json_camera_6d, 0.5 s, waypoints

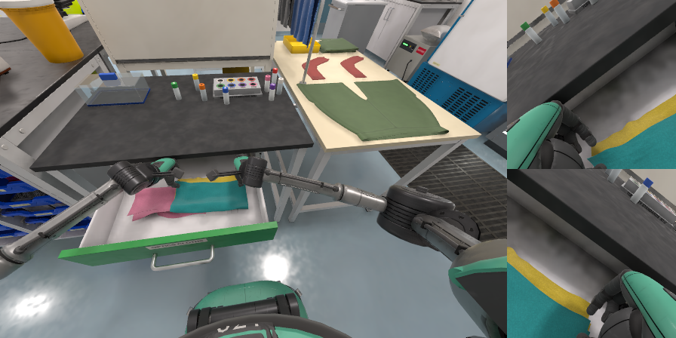R -52 37 624, -11 58 81, -17 -81 56, 13, tips 15 27 124, 15 67 125, 6 43 74, -10 40 66, -21 39 59. L -272 40 611, 5 55 83, 8 83 -55, 13, tips 15 -27 124, 15 -66 125, 6 -43 75, -10 -40 66, -21 -39 60. Base. Head -8 42. Camera 1249, 2 -62 -78
{"right": {"position": [-0.052, 0.037, 0.624], "rotation": [-0.978, 0.077, -0.193, -0.174, -0.812, 0.558], "gripper": 0.013, "thumb": [0.015, 0.027, 0.124], "index": [0.015, 0.067, 0.125], "middle": [0.006, 0.043, 0.074], "ring": [-0.010, 0.040, 0.066], "little": [-0.021, 0.039, 0.059]}, "left": {"position": [-0.272, 0.040, 0.611], "rotation": [0.996, -0.091, 0.000, 0.076, 0.830, -0.553], "gripper": 0.013, "thumb": [0.015, -0.027, 0.124], "index": [0.015, -0.066, 0.125], "middle": [0.006, -0.043, 0.075], "ring": [-0.010, -0.040, 0.066], "little": [-0.021, -0.039, 0.060]}, "base": [0.000, 0.000, 0.000], "head": [-0.138, 0.733]}

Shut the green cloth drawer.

{"right": {"position": [-0.036, 0.001, 0.554], "rotation": [-0.976, 0.082, -0.202, -0.177, -0.838, 0.515], "gripper": 0.014, "thumb": [0.015, 0.027, 0.124], "index": [0.015, 0.067, 0.125], "middle": [0.006, 0.044, 0.073], "ring": [-0.010, 0.040, 0.066], "little": [-0.021, 0.039, 0.059]}, "left": {"position": [-0.287, 0.026, 0.523], "rotation": [0.995, 0.021, -0.095, -0.066, 0.869, -0.491], "gripper": 0.014, "thumb": [0.015, -0.028, 0.124], "index": [0.015, -0.065, 0.125], "middle": [0.006, -0.044, 0.074], "ring": [-0.010, -0.040, 0.066], "little": [-0.021, -0.039, 0.060]}, "base": [0.000, 0.000, 0.000], "head": [-0.138, 0.733]}
